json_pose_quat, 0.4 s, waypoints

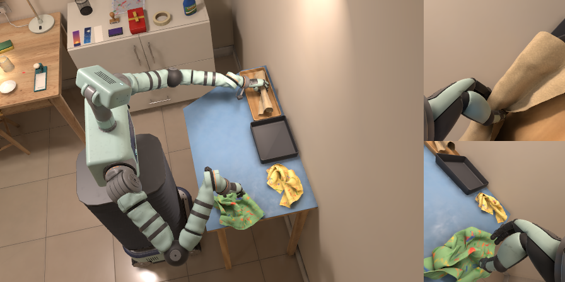R 435 -268 151, -17 1 -99, 99 -1 -17, 40, tips 13 13 105, 18 66 105, 3 66 106. L 735 303 42, 45 -1 -89, -89 2 -45, 10, tips 12 -25 105, 18 -48 106, 3 -47 106. Base. Camera 356 -902 1616, 3 53 -85, 98 -20 -9
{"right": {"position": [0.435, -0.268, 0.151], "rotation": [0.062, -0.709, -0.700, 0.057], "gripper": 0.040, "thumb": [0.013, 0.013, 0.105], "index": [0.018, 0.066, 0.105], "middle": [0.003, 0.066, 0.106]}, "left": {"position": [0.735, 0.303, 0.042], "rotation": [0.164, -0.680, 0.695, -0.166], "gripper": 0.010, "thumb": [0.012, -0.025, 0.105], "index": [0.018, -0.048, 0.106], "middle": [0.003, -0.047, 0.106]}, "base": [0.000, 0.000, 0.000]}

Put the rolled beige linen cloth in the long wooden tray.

{"right": {"thumb": [0.013, 0.013, 0.104], "middle": [0.003, 0.065, 0.106]}, "left": {"position": [0.718, 0.304, 0.031], "rotation": [0.164, -0.681, 0.694, -0.166], "gripper": 0.000, "thumb": [0.013, -0.029, 0.104], "index": [0.017, -0.046, 0.105], "middle": [0.003, -0.046, 0.105]}}
